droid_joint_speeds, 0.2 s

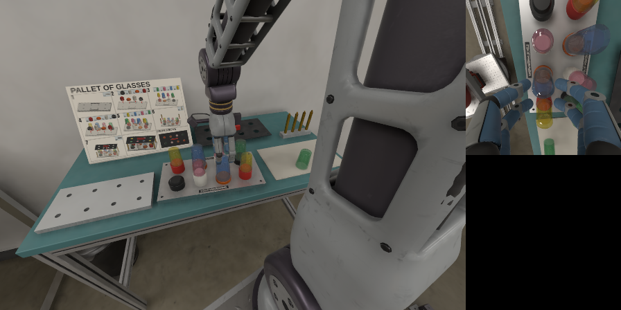R joints 6 3 126 0 50 13, 674 -40 128, 1 0 -100, 95 -32 1, 37, tips 19 -27 146, 18 26 146, -18 25 146, -18 -26 146. Torso joints 369. Base. Camera 300 147 467, 66 -39 -64, -51 -86 0

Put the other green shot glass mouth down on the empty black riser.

[0.40, -0.15, -0.07, 0.00, 0.22, -0.40, 0.62, -0.003, -0.007, 0.000, 0.000, 0.005, 0.000, 0.000, 0.008, 0.000, 0.000, -0.007, 0.000, 0.000, 0.000, 0.000, 0.00]
